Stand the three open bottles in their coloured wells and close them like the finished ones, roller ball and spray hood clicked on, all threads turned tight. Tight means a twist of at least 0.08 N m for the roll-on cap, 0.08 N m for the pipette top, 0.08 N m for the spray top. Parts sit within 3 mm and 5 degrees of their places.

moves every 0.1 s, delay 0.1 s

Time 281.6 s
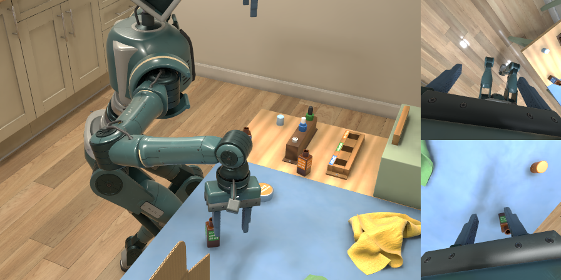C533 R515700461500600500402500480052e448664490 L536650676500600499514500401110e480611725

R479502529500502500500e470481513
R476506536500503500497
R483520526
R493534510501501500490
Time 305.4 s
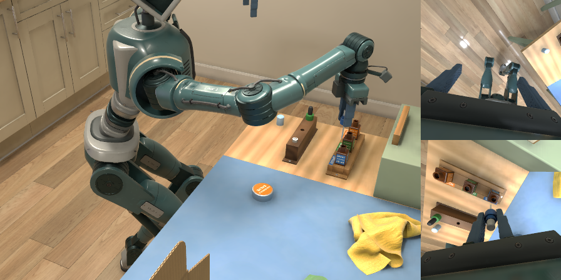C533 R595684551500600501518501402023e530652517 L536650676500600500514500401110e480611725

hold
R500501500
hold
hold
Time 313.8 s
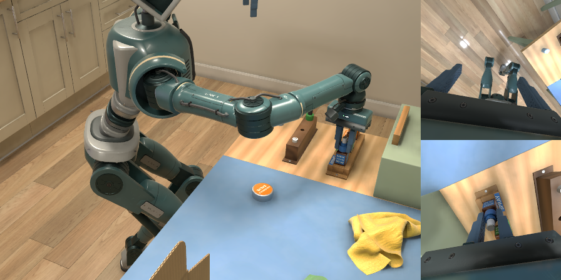C533 R596704550500600501424500565023e529658514 L536650676500600500514500401110e480610725

R500501501500553500500
R500501501500553500500
R500501501500553500500e499496500
R500501501500553500500
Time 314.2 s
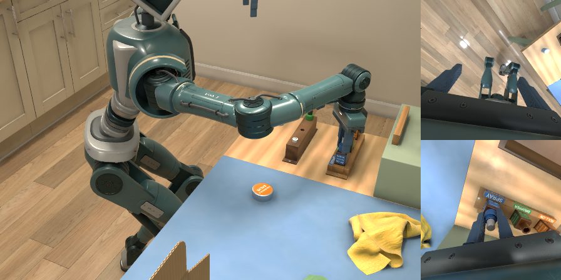C533 R596704550500600500495500600023e529659515 L536650676500600500514500401110e480610725

R500501501500553500500
R500501501500553500500
R500501501500553500500
R500501501500553500500
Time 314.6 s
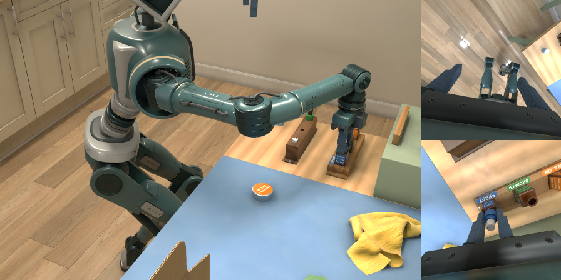C533 R596704550500600500568500573023e529658515 L536650676500600500514500401110e480611725

R500501501500554499500
R500501501500553499500
R500501500501546500500
R500501500501532500500e500496500
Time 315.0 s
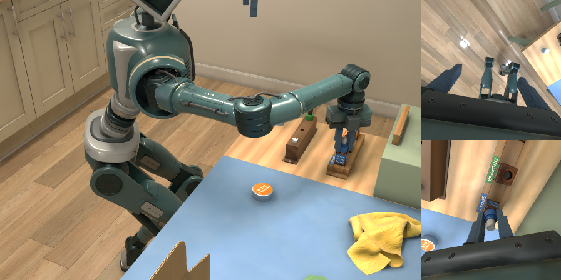C533 R596704550501600500600499503023e529658514 L536650676500600500514500401110e480611725

R500501501501520500500
hold
R500500501500502500500
hold
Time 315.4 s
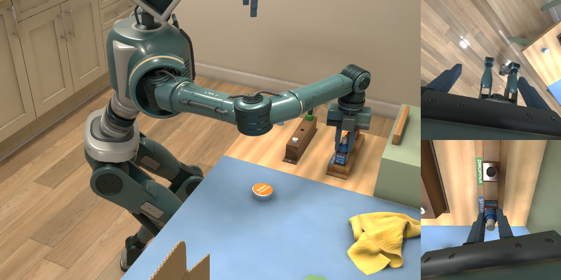C533 R596704550500600500598500478023e529657514 L536650676500600500514500401110e480611725

hold
R500500501500500500510
hold
hold
hold
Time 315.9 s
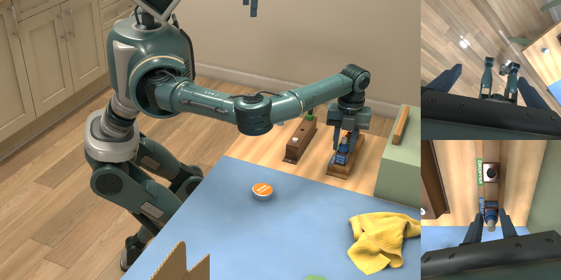C533 R596704550500600500598500478033e529657515 L536650676500600499514500401110e480611725

R500496499500496500500
R500487499500490500500
R499476502501480500500
R497465507501469500500
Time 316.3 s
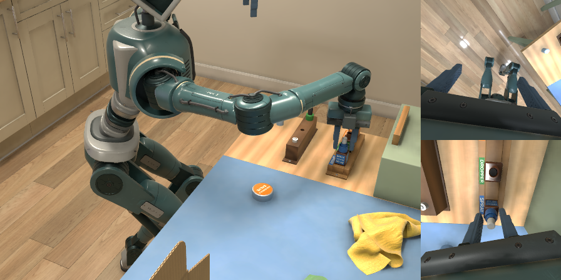C533 R596702550500600500599500485033e529656515 L536650676500600500514500401110e480611725

R490467519500461500503
R480478537499455500500
R473489548500452500500
R472495551500452500500
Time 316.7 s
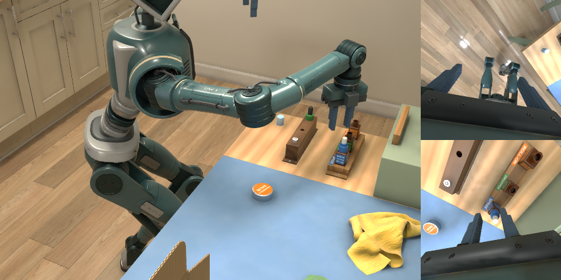C533 R591689559501600501591499541036e530652517 L536650676500600500514500401110e480611725

R472498551500452500505
R471499553500451501500
R471502552500452501500e512495520
R471506553501452500500
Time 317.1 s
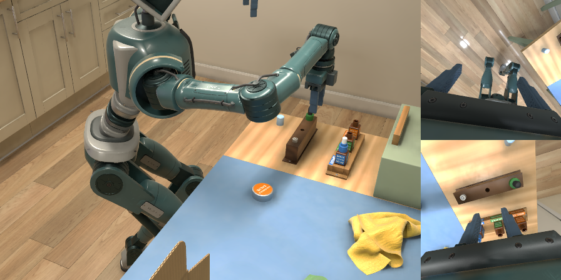C533 R578688581500600500540500592041e533651522 L536650676500600500514500401110e480611725

R473512550501452500503
R474521548500451500500
R478530540500454500500
R484537530500458501500
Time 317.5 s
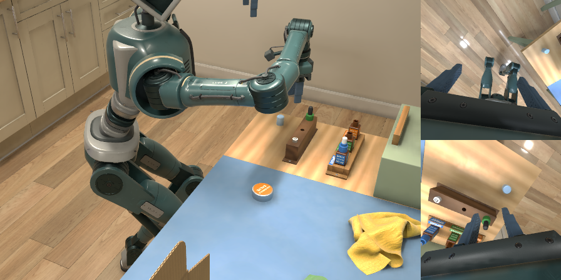C533 R565693603501600500468500595044e540652533 L536650676500600500514500401110e480611725

R491535517500468501500
R496528508501482500500
R499517502501493500500
R500508500
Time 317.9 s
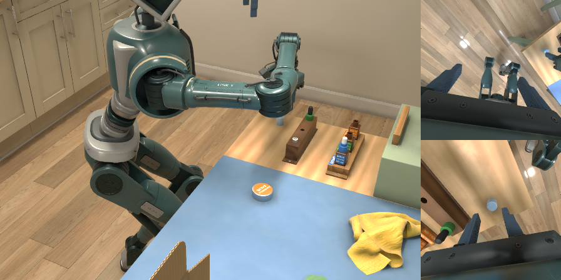C533 R560708612500600501428500569044e543659539 L536650676500600500514500401110e480611725

hold
hold
R498506499
R497513499500500500495
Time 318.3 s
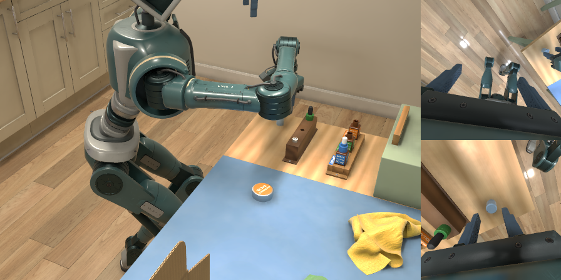C533 R560710612500600501426499568044e543660538 L536650676500600500514500401110e480611725

R498520500
R499523501500500500489
R499519500
R499512500500500500467
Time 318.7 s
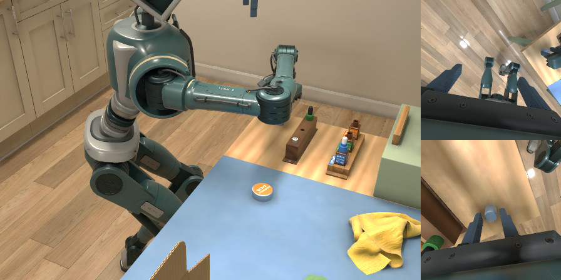C533 R560718612500600501427499568033e543664538 L536650676500600500514500401110e480611725

R500505500
hold
hold
R500499500
R500491500
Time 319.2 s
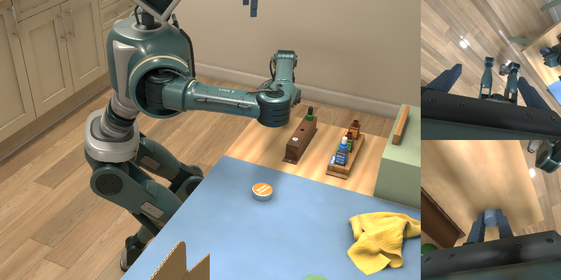C533 R559721612500600501427499568023e543665538 L536650676500600500514500401110e480611725

R501479500
R501463500
R500451499e498473501
R503443495
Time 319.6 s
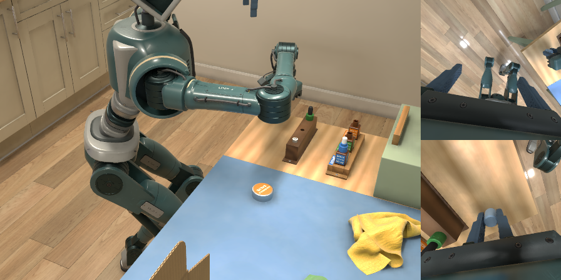C533 R560711612500600501427499568023e543661538 L536650676500600500514500401110e480611725

R507441488
R515451473
R523463459e485480477
R528477450e483485473
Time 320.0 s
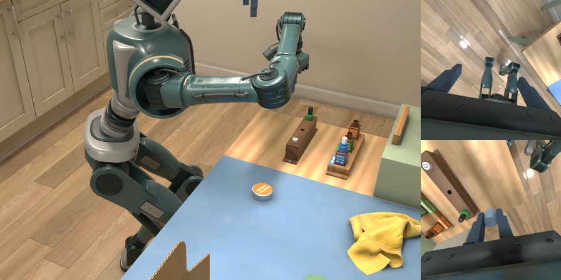C533 R563687606500600501426499568023e540650535 L536650676500600499514499401110e480611725

R530487446e483491473
R532494444e484495476
R532498444e487500480
R532502445e491505485
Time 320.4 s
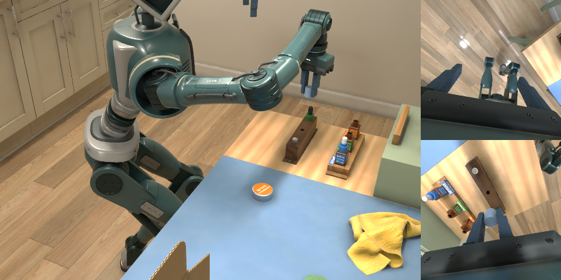C533 R576680583500600501426499568023e533645524 L536650676500600500514500401110e480610725

R532504445e494506489
R530507448e496506492
R526510455499500500500
R519513468
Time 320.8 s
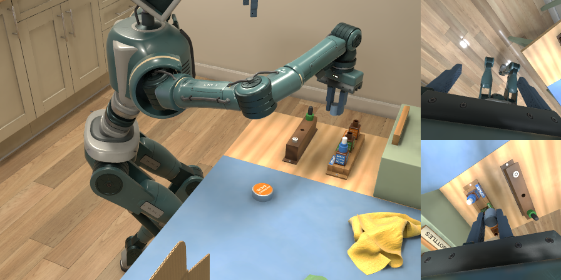C533 R590681559500600501426499568023e529647518 L536650676500600499514500401110e480611725

R511514482
R505509493
R501504498
hold
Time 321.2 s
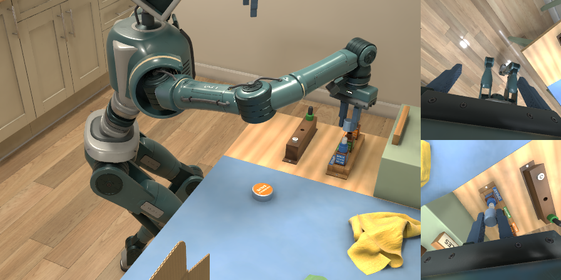C533 R596686549500600501426500568023e530650517 L536650676500600500514500401110e480611725

hold
R499507501
R498515502
R499521501
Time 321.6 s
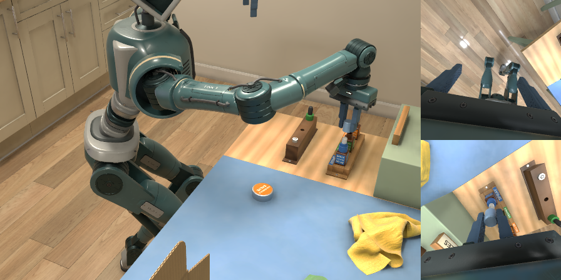C533 R596688549500600500426500568023e529650517 L536650676500600499514500401110e480611725

R500522501
R500519501
R500513500
R500510500
